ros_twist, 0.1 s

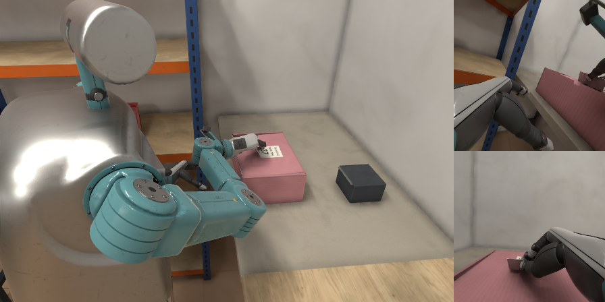R 553 157 143, 72 38 -58, 68 -57 47, 0, tips 16 39 124, 21 48 125, 4 53 125. L 379 228 28, 84 -37 -41, -46 -88 -14, 96, tips 16 12 123, 21 -104 125, 4 -107 125. Base. Camera 39 -568 664, 41 75 -52, 88 -48 0

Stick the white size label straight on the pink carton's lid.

right_twist: {linear: {x: 0.000, y: 0.000, z: 0.000}, angular: {x: 0.00, y: 0.00, z: 0.00}}
right_gripper: {position: 0.000}
right_thumb: {thumb_x: 0.000, thumb_y: 0.000, thumb_z: 0.000}
right_index: {index_x: 0.000, index_y: 0.018, index_z: 0.011}
right_middle: {middle_x: 0.000, middle_y: 0.000, middle_z: 0.000}
left_twist: {linear: {x: 0.000, y: 0.000, z: 0.000}, angular: {x: 0.00, y: 0.00, z: 0.00}}
left_gripper: {position: 0.096}
left_thumb: {thumb_x: 0.000, thumb_y: 0.000, thumb_z: 0.000}
left_index: {index_x: 0.000, index_y: 0.000, index_z: 0.000}
left_middle: {middle_x: 0.000, middle_y: 0.000, middle_z: 0.000}
cmd_vel: {linear: {x: 0.000, y: 0.000}, angular: {z: 0.00}}
